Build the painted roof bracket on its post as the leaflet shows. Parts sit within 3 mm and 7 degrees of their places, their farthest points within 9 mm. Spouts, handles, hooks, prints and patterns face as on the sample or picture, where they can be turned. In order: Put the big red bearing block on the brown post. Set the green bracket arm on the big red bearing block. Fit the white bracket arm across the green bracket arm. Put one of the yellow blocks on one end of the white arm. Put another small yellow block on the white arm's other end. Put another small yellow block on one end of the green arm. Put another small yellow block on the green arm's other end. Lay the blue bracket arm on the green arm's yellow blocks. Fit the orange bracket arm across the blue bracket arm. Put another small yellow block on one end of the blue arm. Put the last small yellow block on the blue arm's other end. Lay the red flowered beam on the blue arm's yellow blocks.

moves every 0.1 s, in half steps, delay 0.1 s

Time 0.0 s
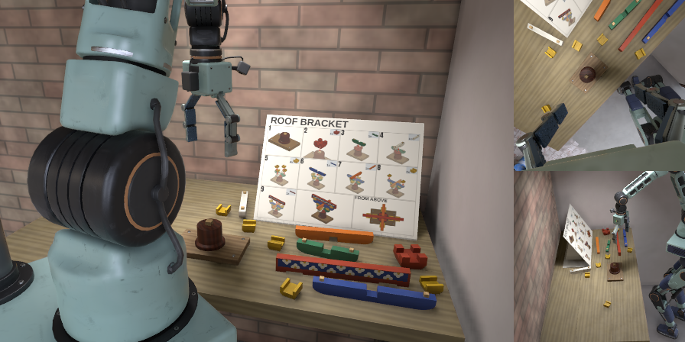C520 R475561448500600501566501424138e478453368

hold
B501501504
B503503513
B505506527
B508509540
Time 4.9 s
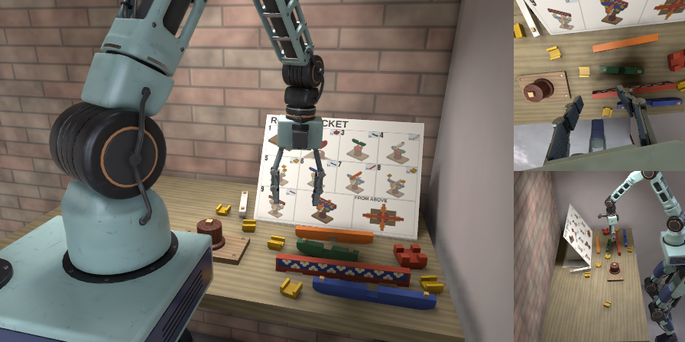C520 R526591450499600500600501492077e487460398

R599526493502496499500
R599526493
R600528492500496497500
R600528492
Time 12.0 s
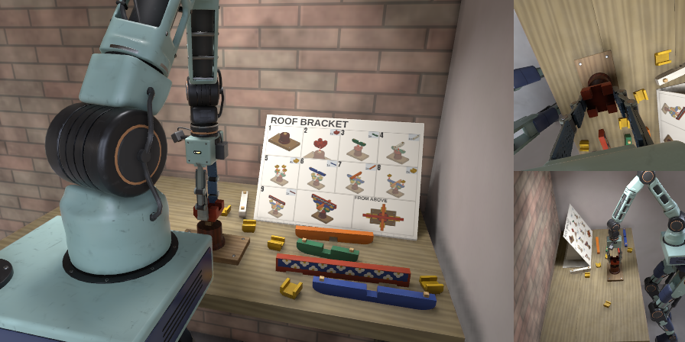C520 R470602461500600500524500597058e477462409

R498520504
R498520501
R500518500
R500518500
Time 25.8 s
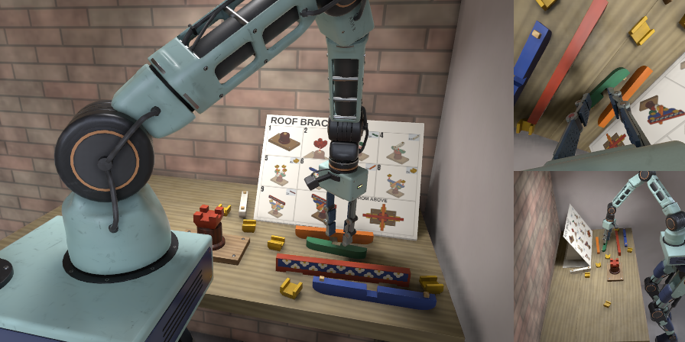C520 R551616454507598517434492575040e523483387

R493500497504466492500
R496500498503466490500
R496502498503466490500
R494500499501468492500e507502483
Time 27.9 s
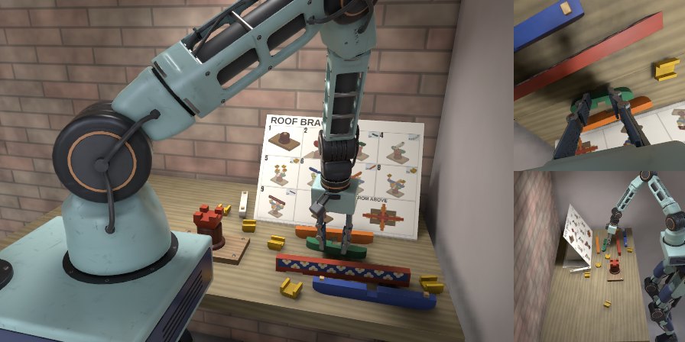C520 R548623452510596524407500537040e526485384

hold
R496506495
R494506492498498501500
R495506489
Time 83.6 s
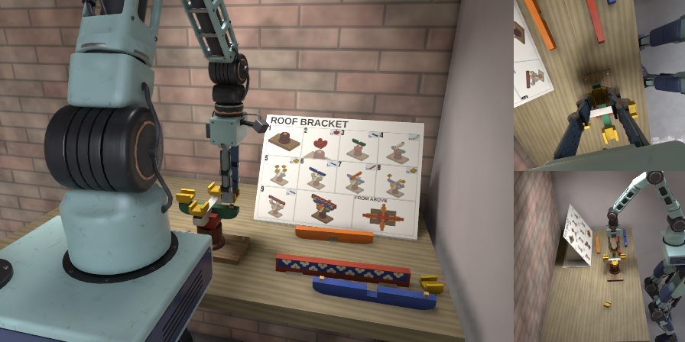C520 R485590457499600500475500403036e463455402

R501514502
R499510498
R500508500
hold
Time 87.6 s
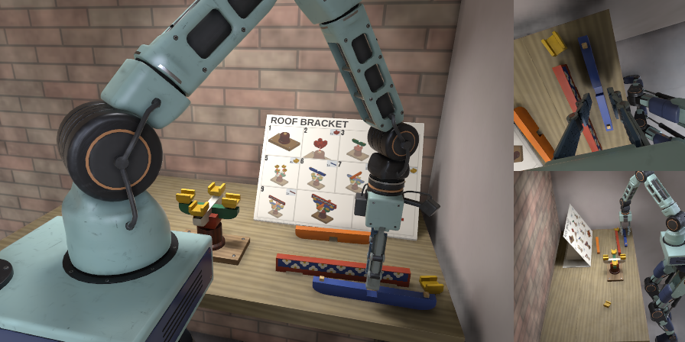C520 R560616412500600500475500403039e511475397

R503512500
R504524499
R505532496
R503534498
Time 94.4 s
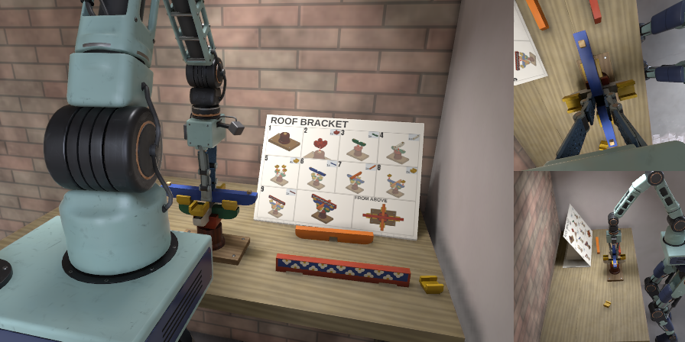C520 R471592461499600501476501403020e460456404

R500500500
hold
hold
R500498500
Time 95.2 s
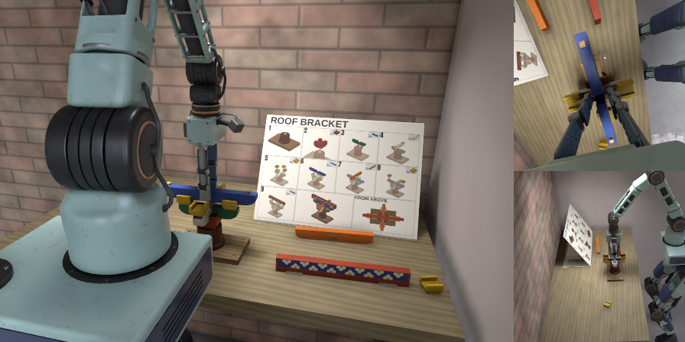C520 R471590461499600501476501403035e460455402

R526452516
R544468527
R562492539
R576512544499498498500
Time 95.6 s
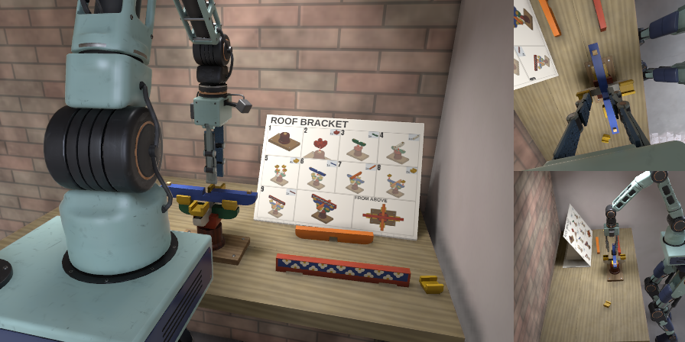C520 R477580465499600501477501403039e461453399

R585524543500496500500
R590526536
R593526527
R593526519502498499500
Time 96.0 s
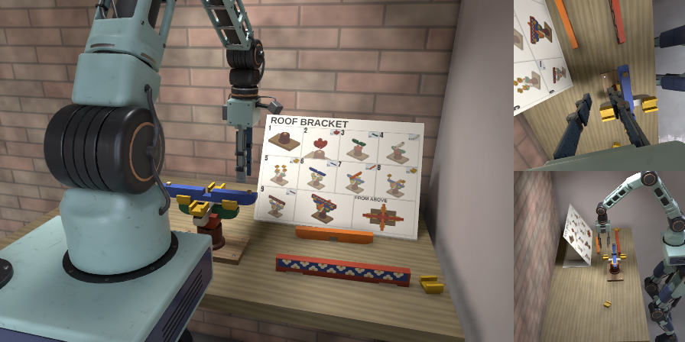C520 R495584474499600500478500402039e469460409

R594526511
R595526506502498499500
R595524498502498499500
R596524493500498497500
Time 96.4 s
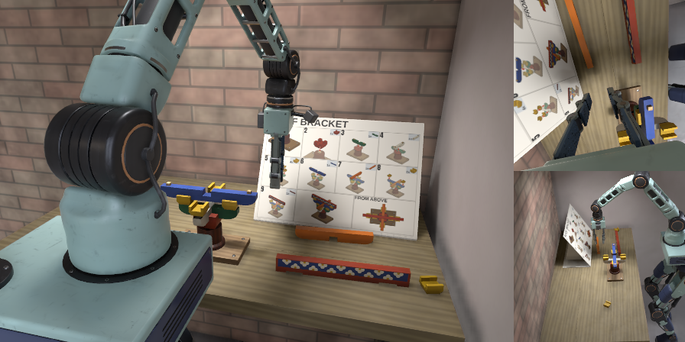C520 R513589476499600500480500402039e480468416

R596526490500498497500
R597526487502498499500
R596526486500498500500e562538500
R594530487
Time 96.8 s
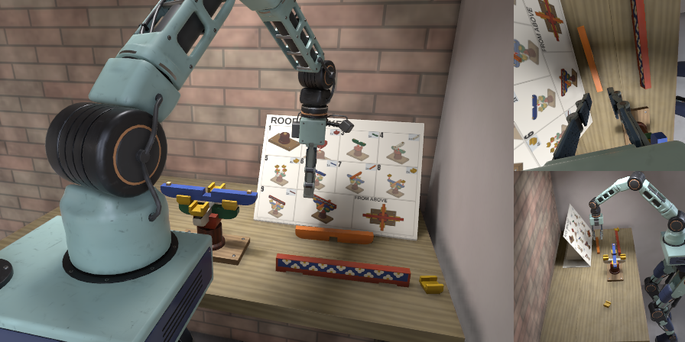C520 R537595474500600500482500402039e491475418

R583546489502498499500
R567560491
R543566494
R520562498
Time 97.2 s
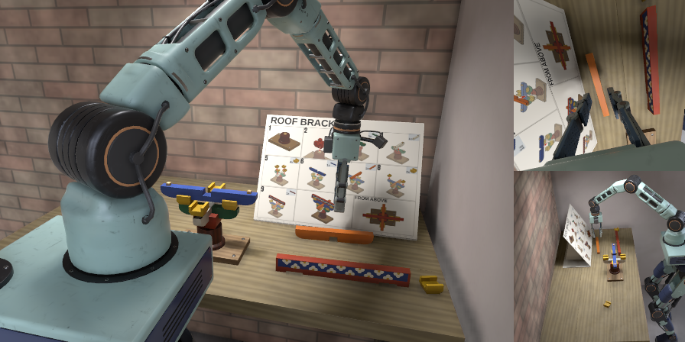C520 R555604472499600500483500401039e504487420

R506544501
R502528499
R500512500
hold
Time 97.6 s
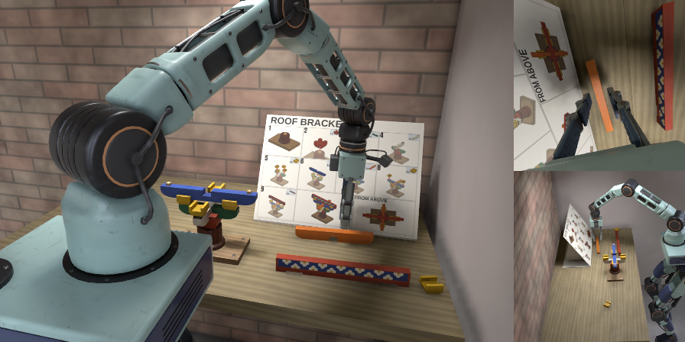C520 R558614471500600500483500401039e507493422

hold
hold
R500508500
R503518500
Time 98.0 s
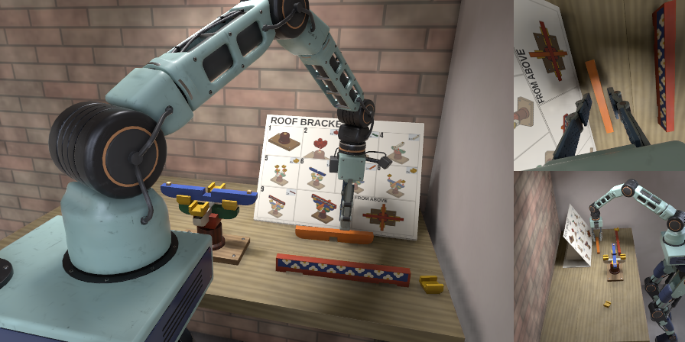C520 R558615471500600500483500401039e507493422

R503530500
R503536500
R502532499
R500522500
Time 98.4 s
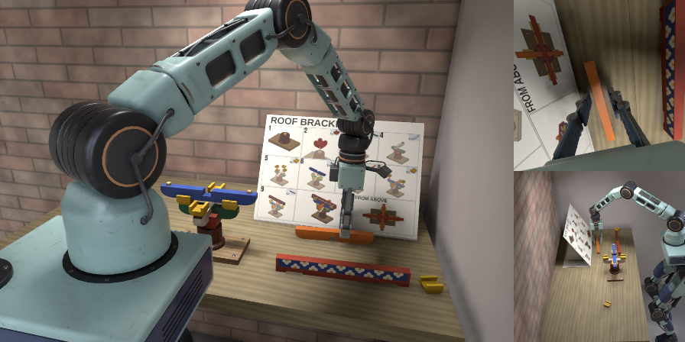C520 R559622471500600500483500401039e509497423

R500512500
hold
hold
R500498500500500500472
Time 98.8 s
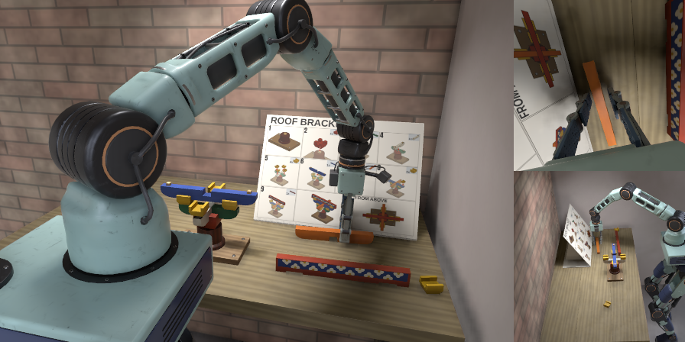C520 R559624471500600500483500401039e510499424

hold
hold
hold
hold
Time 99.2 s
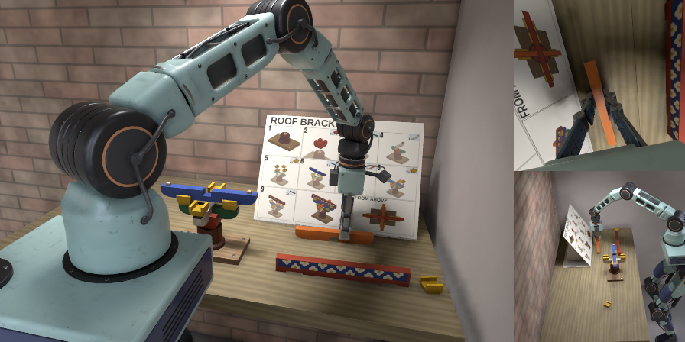C520 R559624471500600500483500401020e510499424

hold
R500498500
R500490500
R500478500
R500456500500496500500
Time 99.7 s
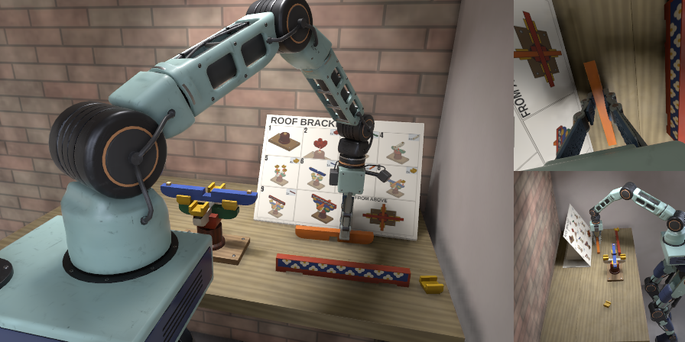C520 R559623471500600500483500401019e509499424

R500436500500488500500
R500418500500478500500
R500408500498470501500
R502404499498466501500
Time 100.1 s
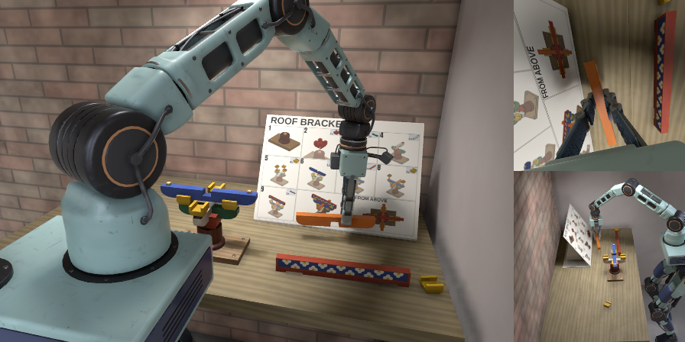C520 R559610471500600500492500400019e507491420

R500406500500466500500
R492408499500464500500
R480410500501464502500
R457420499500464503500
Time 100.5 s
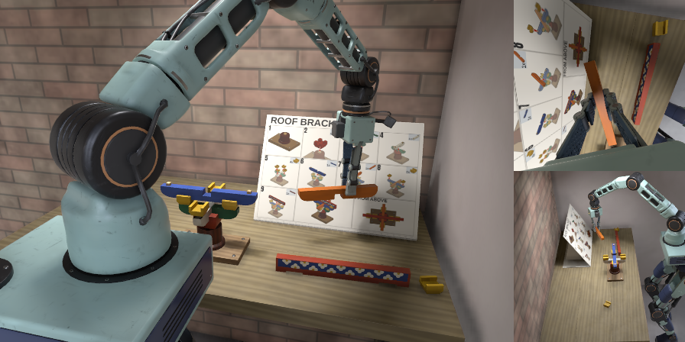C520 R559592471501600500515500401019e503480414

R438436496498464501500
R422458497500464500500
R413478496500464500500
R406492496498464501500
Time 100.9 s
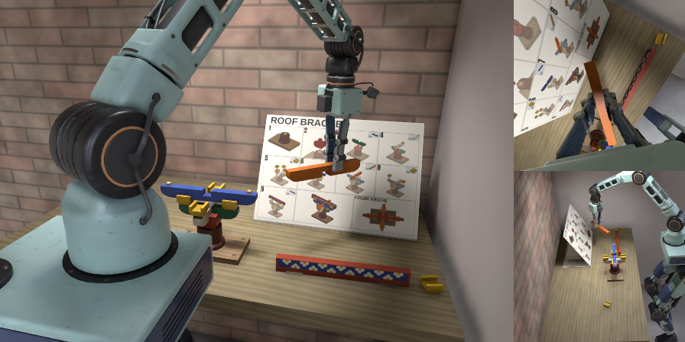C520 R545575471500600501545500411019e495469408

R406498496498464501500
R406500496498464501500
R406500496498466501500e469476478
R406500496498464501500
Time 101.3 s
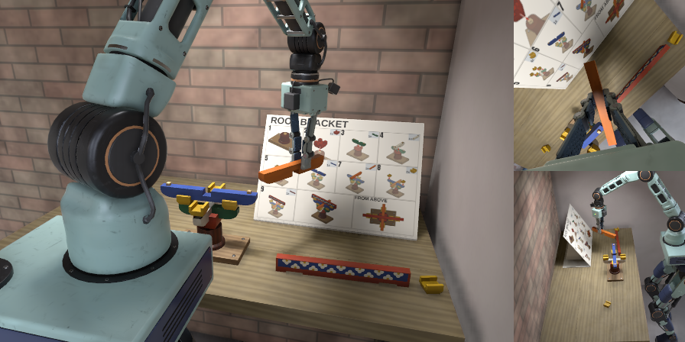C520 R525574470501600500568500426019e486462403

R408500495501464502500
R405500494501464502500
R406500496498464501500
R406500496498464501500
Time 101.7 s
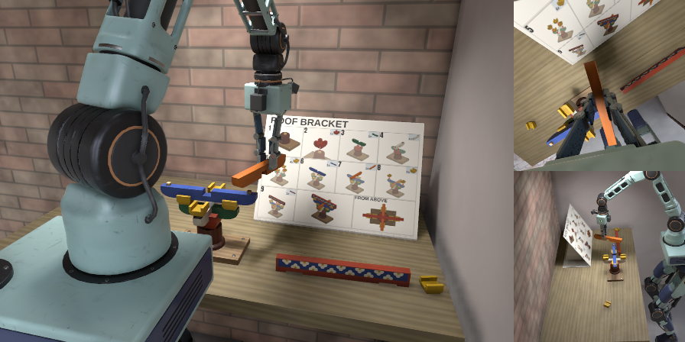C520 R504574469501600501585500447019e478457399

R406500496498466501500
R409500494500472503500
R415502495501480502500
R433510496500488500500
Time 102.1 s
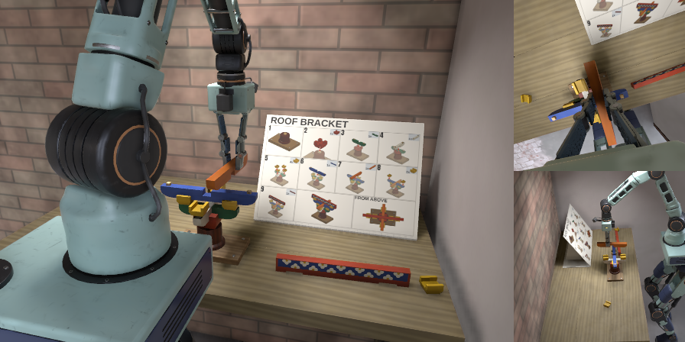C520 R483575468500600500596500471019e472454397

R454516498
R477520499
R493518500
R498512501
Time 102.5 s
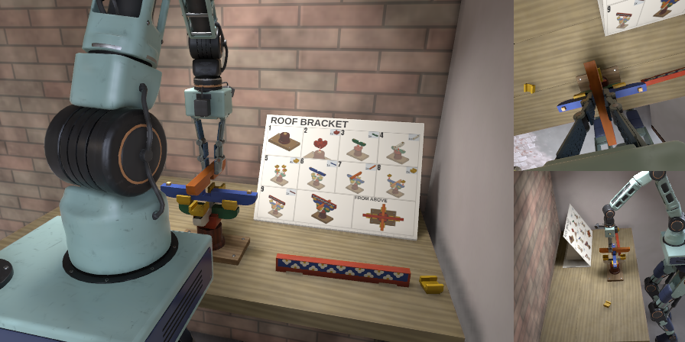C520 R472578467501600500597499476019e469454398

hold
hold
hold
R500502500
R501506502
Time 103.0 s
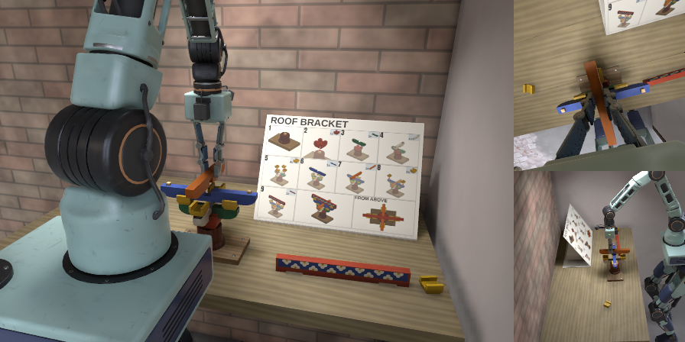C520 R472579467500600500597500476019e469455399

R500510503500498503500
R501514504
R500518503
R498520501
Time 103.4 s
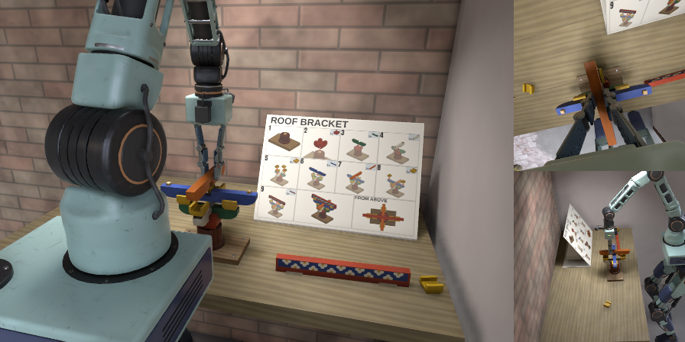C520 R472581468499600500597501476019e470456400

R500520500
R500520500
R500524500
R502526499
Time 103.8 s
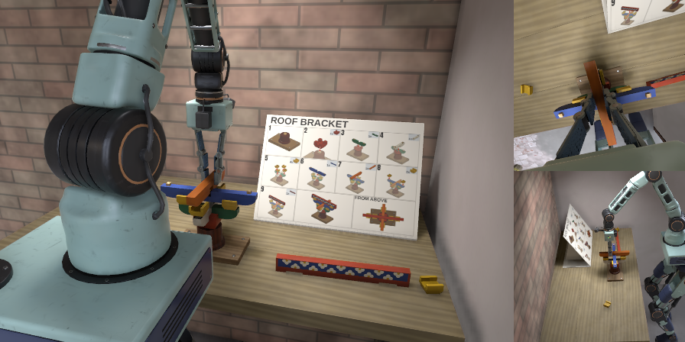C520 R472585468499600499597501476019e471457403

R502524499503500498500
R502522499
R499522498
R499522498504500499500
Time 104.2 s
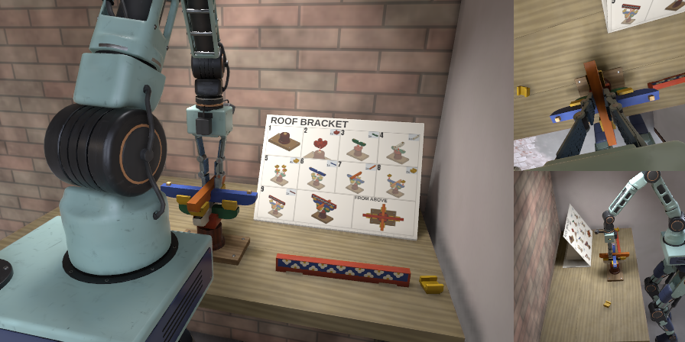C520 R472588468499600500597501476019e471458404

R499520498
R500518500
R500516500
hold
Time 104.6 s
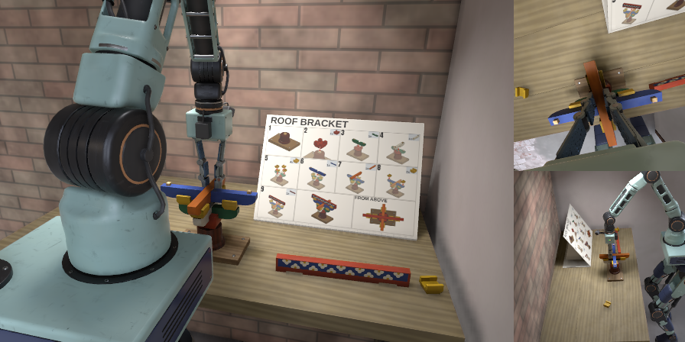C520 R472590468500600501597501476019e471458405

hold
R500508500498500501500
R500502500497500502515
R499500498
hold
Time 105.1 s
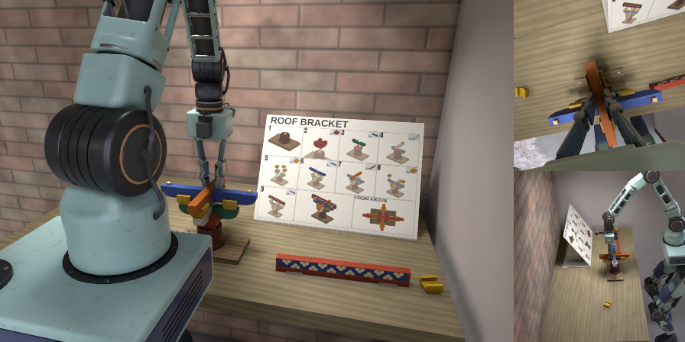C520 R472590468499600500597501476019e472459405

hold
R500498500
R500490500
R500478500499502498500
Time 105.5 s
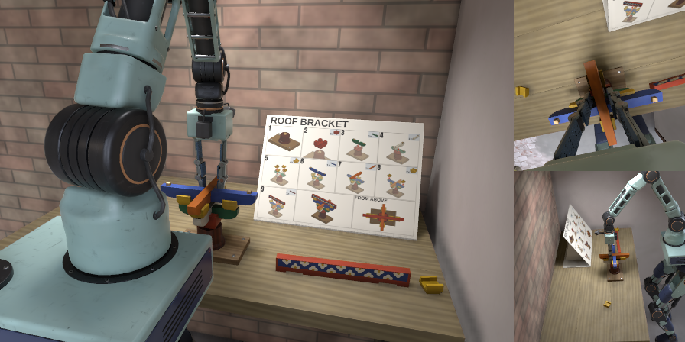C520 R472590468499600500597501476035e472458405

R498458504499504498500
R493446510500506500520
R479456525500508500500
R463476541500512500500
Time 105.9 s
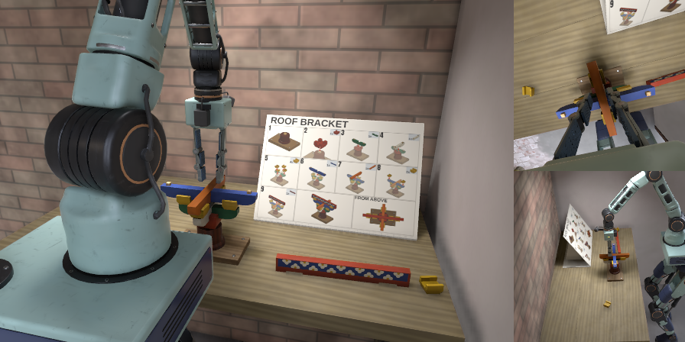C520 R472583468499600500597501474035e470456401

R446504556500514500500
R437526563500516500500
R426536561500518500500
R421538552500520500500e475536558
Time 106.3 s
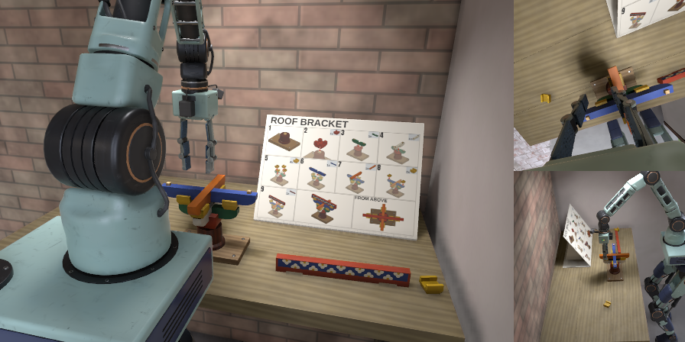C520 R462580478499600500594501465055e466460409

R413538540502520499500e467534551
R410540533502518499500
R407538525502518499500
R407538518503518500500
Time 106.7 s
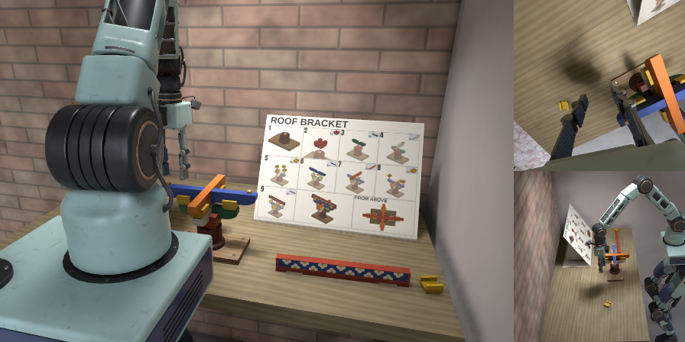C520 R442590489500600499587500450055e459468421

R405538512503518500500
R406538506500518500500
R405538504500518500500
R407538505501516502500
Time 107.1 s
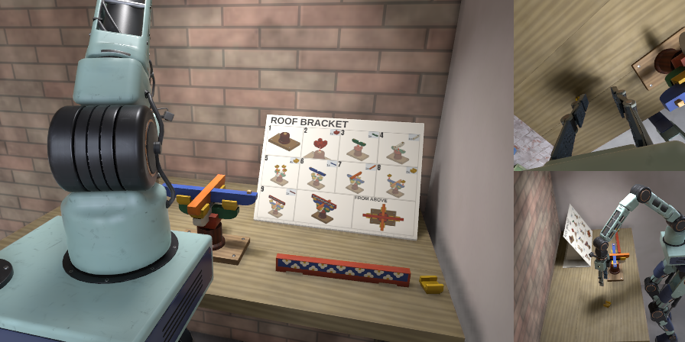C520 R421598492500600499579499439055e446475428

R422540504503512500500
R439544504
R460548502501502502500
R478548501
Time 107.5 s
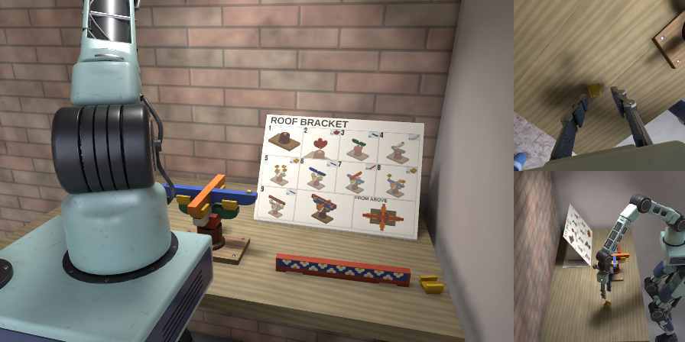C520 R405606493500600500573500432055e435483432

R491536501
R497526500
hold
R502504499
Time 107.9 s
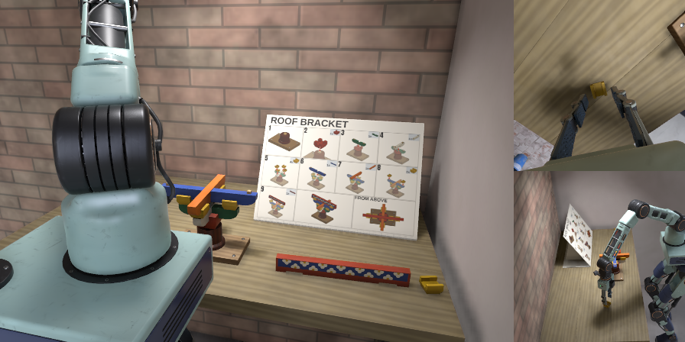C520 R400616494500600500573500432055e432488435

R500500500
hold
R500502500
R500510500
R500520503
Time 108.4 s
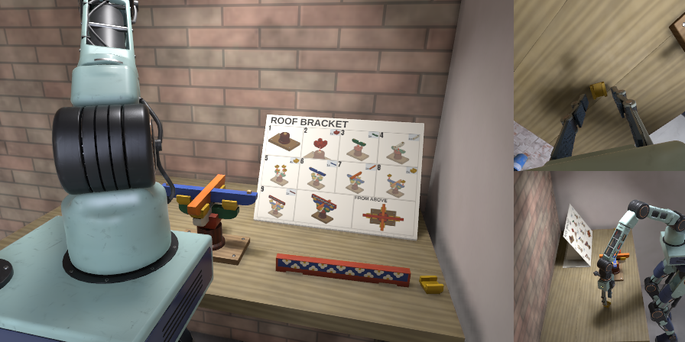C520 R400616494500600500573500432055e432488435

R501532504
R501540504
R500536503
R500524500
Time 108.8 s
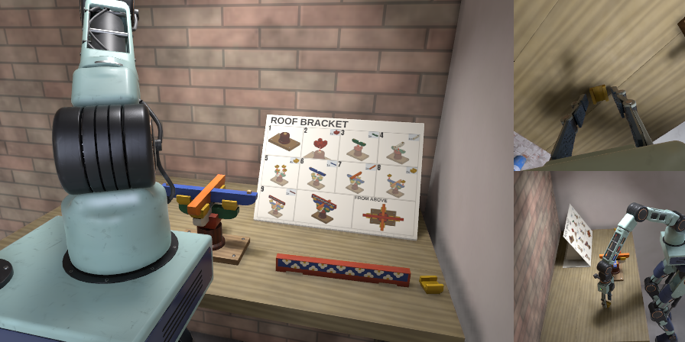C520 R400623494500600500573500432055e431493438

R500512497
hold
hold
R501500502500500500473
